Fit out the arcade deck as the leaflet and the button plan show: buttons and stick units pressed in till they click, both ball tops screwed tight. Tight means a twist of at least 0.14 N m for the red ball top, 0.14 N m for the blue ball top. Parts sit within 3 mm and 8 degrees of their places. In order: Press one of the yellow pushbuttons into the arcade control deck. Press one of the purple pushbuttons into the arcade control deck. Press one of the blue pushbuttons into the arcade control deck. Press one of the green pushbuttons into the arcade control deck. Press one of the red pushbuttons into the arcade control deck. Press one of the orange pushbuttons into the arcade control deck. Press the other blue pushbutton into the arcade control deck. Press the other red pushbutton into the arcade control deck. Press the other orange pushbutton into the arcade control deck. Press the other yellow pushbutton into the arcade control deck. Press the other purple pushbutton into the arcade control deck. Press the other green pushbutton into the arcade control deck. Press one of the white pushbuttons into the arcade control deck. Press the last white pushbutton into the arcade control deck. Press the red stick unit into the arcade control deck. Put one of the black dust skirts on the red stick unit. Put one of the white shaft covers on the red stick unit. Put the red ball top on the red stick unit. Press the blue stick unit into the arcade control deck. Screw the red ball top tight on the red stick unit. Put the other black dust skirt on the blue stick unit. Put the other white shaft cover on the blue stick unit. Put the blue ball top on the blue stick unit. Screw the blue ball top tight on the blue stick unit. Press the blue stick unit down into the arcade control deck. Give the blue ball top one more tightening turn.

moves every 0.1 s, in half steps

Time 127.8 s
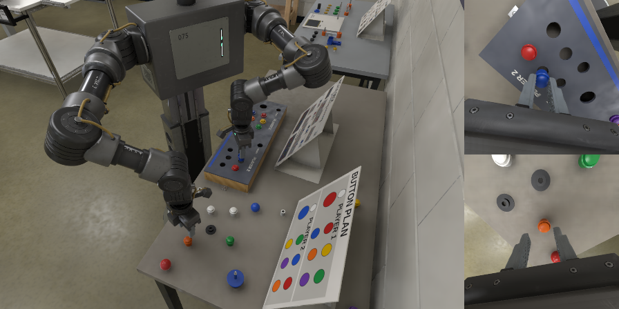C545 R461710370500600500570500428040e412604365 L506705453500600500476500597020e559606447

R496516491
hold
hold
R500500500
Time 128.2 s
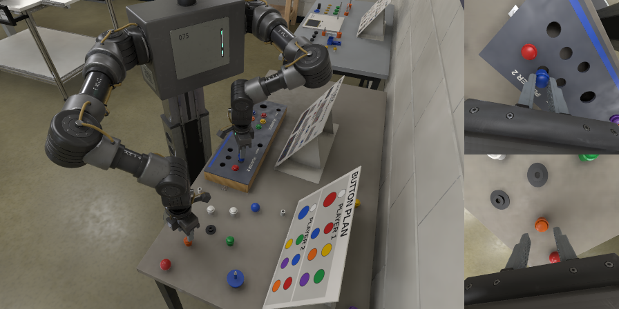C545 R460713369500600500570500428040e412605365 L506705453500600500476500597020e559606447

hold
L498502501
L495502502
hold
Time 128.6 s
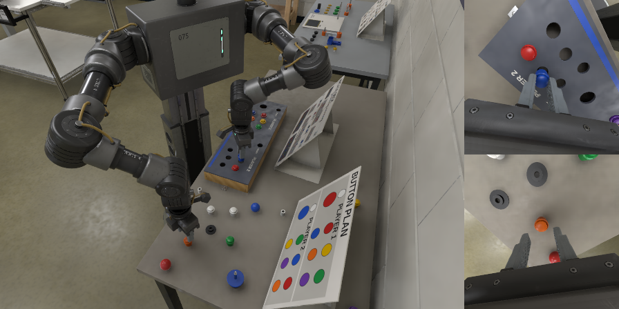C545 R460713368500600500570500428040e412606365 L506705453500600500476500597020e558607447

hold
hold
hold
L500510500
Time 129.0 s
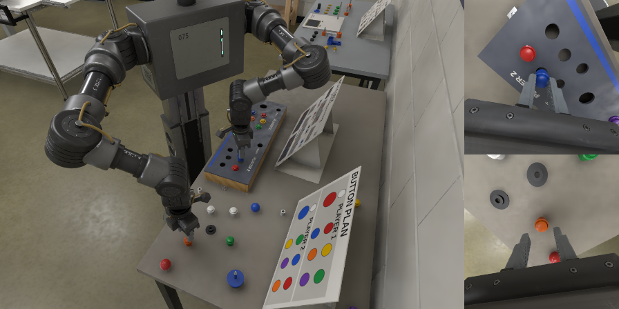C545 R460713368500600500570500428040e412606365 L505705453500600500476500597020e558607447

L500520500
L500528500
L500528500
L500530500
